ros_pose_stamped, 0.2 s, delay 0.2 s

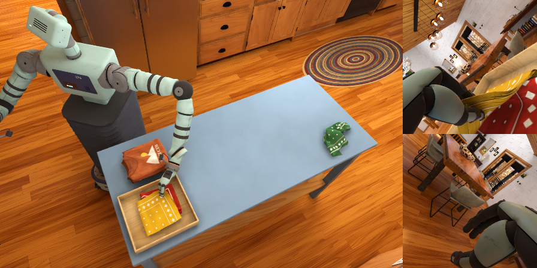R 545 -202 1012, 26 5 -97, 95 17 26, 31, tips 12 17 104, 18 61 105, 3 62 105. L 440 530 922, 53 -5 -84, -84 8 -54, 1, tips 12 -30 106, 18 -43 106, 3 -43 106. Base. Camera 864 787 2098, -56 -11 -82, -24 97 3
right_pose: {position: {x: 0.5447, y: -0.2017, z: 1.0121}, orientation: {x: 0.636, y: 0.760, z: 0.102, w: 0.083}}
right_gripper: {position: 0.0313}
right_thumb: {thumb_x: 0.0123, thumb_y: 0.0174, thumb_z: 0.1043}
right_index: {index_x: 0.0175, index_y: 0.0611, index_z: 0.1054}
right_middle: {middle_x: 0.0033, middle_y: 0.0615, middle_z: 0.1052}
left_pose: {position: {x: 0.4398, y: 0.5304, z: 0.9215}, orientation: {x: -0.646, y: 0.710, z: -0.206, w: 0.188}}
left_gripper: {position: 0.0006}
left_thumb: {thumb_x: 0.0124, thumb_y: -0.0300, thumb_z: 0.1057}
left_index: {index_x: 0.0179, index_y: -0.0430, index_z: 0.1057}
left_middle: {middle_x: 0.0033, middle_y: -0.0434, middle_z: 0.1061}
base: {forward: 0.0000, left: 0.0000, turn_left: 0.000}

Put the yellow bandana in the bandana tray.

right_gripper: {position: 0.0314}
right_thumb: {thumb_x: 0.0122, thumb_y: 0.0175, thumb_z: 0.1043}
right_index: {index_x: 0.0176, index_y: 0.0610, index_z: 0.1054}
right_middle: {middle_x: 0.0032, middle_y: 0.0614, middle_z: 0.1053}
left_pose: {position: {x: 0.4370, y: 0.5307, z: 0.9196}, orientation: {x: -0.651, y: 0.708, z: -0.202, w: 0.183}}
left_gripper: {position: 0.0000}
left_thumb: {thumb_x: 0.0152, thumb_y: -0.0529, thumb_z: 0.0968}
left_index: {index_x: 0.0166, index_y: -0.0285, index_z: 0.0995}
left_middle: {middle_x: 0.0039, middle_y: -0.0358, middle_z: 0.1019}
base: {forward: 0.0000, left: -0.0001, turn_left: 0.000}
